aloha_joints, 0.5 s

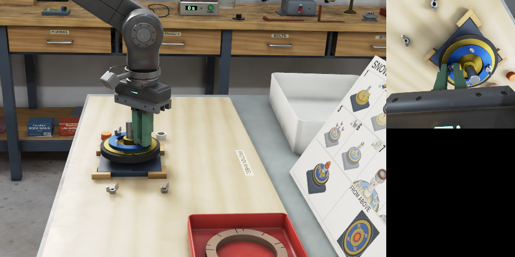R joints -4 37 86 0 57 132, 557 -27 81, 0 0 -100, -79 62 0, 11. Torso joints 436. Base. Camera 581 -1016 500, 7 93 -37, 100 -7 4
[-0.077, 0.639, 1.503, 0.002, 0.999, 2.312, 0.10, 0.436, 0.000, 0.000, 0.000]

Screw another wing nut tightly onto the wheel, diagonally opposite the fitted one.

[-0.077, 0.639, 1.502, 0.002, 1.000, 2.968, 0.24, 0.436, 0.000, 0.000, 0.000]
